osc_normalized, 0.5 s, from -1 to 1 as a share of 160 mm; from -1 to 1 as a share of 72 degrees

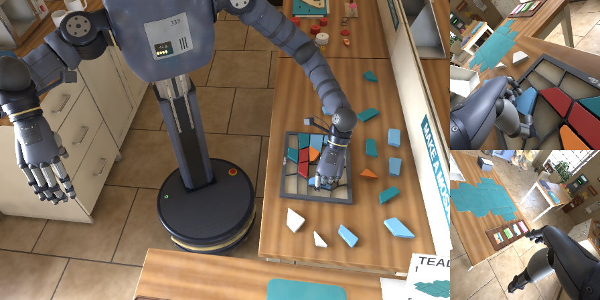R 481 -337 405, 0 0 -100, 100 0 0, 96, tips 15 -12 123, 21 106 124, 4 106 125, -13 107 122, -28 104 102. L 505 319 9, -4 0 -100, -69 72 3, 29, tips 16 -17 107, 16 -77 107, 6 -45 62, -10 -43 56, -22 -42 51. Base. Camera 1034 -128 978, -62 16 -76, 36 93 -9

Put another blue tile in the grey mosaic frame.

[0.000, 0.000, 0.000, 0.000, 0.000, 0.000, -1.00, 0.000, 0.000, 0.000, 0.000, 0.000, 0.000, 0.000, 0.000, 0.000, 0.000, 0.000, 0.000, 0.000, 0.000, 0.000, -0.003, 0.001, 0.093, 0.000, 0.000, 0.000, 0.29, -0.011, 0.070, 0.024, -0.013, -0.069, 0.028, 0.000, 0.000, 0.000, 0.000, 0.000, 0.000, 0.000, 0.000, 0.000, 0.000, 0.000, 0.000]
